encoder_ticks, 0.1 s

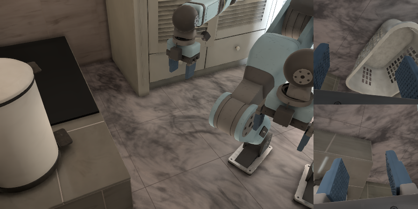R joints -32 21 3 129 19 -95 11, 253 -366 309, 1 0 -100, 1 100 0, 54. L joints 33 16 -77 106 36 -97 80, 356 -7 324, 0 0 -100, 0 100 0, 94. Torso joints 140. Camera 886 61 761, -60 -51 -62, -64 76 0
1680,2284,2081,3516,2265,969,2175,54,2423,2233,1167,3258,2457,945,2960,94,140

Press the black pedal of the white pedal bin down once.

1703,2297,2110,3468,2288,1009,2155,14,2426,2233,1170,3252,2460,947,2954,94,140
